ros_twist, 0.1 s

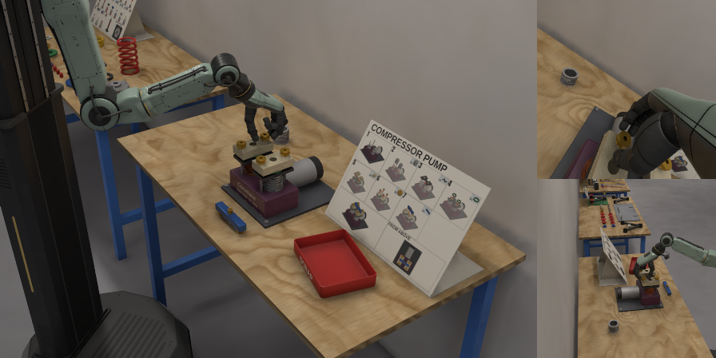R 484 274 189, -1 0 -100, 71 71 -1, 34, tips 19 30 149, 31 83 150, 8 83 150, -14 48 79. Base. Camera 1029 -1315 1103, -27 80 -54, 95 31 -1

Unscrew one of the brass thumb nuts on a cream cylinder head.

twist: {linear: {x: -0.002, y: 0.001, z: 0.005}, angular: {x: -0.01, y: 0.08, z: -1.21}}
gripper: {position: 0.034}
thumb: {thumb_x: 0.000, thumb_y: 0.000, thumb_z: 0.000}
index: {index_x: 0.000, index_y: 0.000, index_z: 0.000}
middle: {middle_x: 0.000, middle_y: 0.000, middle_z: 0.000}
ring: {ring_x: 0.000, ring_y: 0.000, ring_z: 0.000}
cmd_vel: {linear: {x: 0.000, y: 0.000}, angular: {z: 0.00}}
